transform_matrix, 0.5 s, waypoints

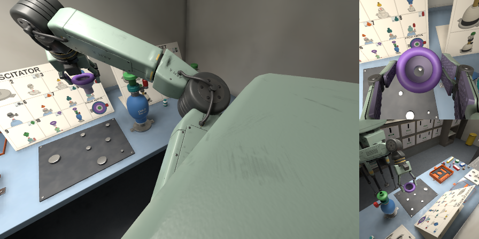R 761 -276 272, 53 -28 -80, -48 -88 -1, 73. Base. Camera 204 -69 515, 43 -61 -67, -82 -57 0
matrix: 0.699 -0.482 0.528 0.761 -0.389 -0.876 -0.284 -0.276 0.600 -0.007 -0.800 0.272; gripper: 0.073
base: 0.000 0.000 0.000

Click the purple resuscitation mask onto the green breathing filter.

matrix: 0.701 -0.484 0.524 0.685 -0.391 -0.875 -0.286 -0.368 0.597 -0.004 -0.802 0.359; gripper: 0.066
